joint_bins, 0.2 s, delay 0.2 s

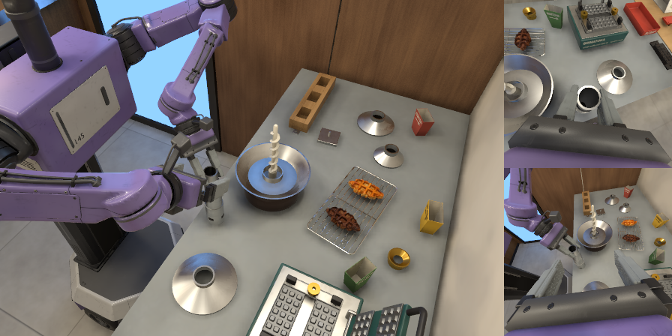R joints 147 40 35 94 21 -70 118, 523 -112 371, 2 79 -61, 100 1 4, 94. L joints 115 40 67 132 40 65 59, 460 21 201, 58 -34 -74, -50 -87 0, 37. Torso joints 700. Base. Camera 815 -514 956, -27 60 -75, 91 41 0

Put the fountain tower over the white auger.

128 128 128 127 128 128 128 255 141 140 138 120 152 138 102 0 128 128 128 128
